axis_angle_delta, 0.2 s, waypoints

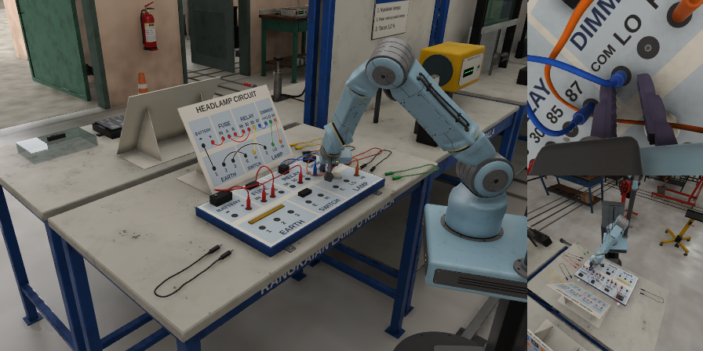R 521 -180 19, 27 -47 -84, -90 -43 -5, 20. Base. Camera 335 1231 666, 24 -87 -43, -96 -27 0

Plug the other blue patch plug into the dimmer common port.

position: -0.1 -0.1 0.0; rotation: 0.97 0.07 -0.24 0.1; gripper: 2.6
base: 0.0 0.0 0.0
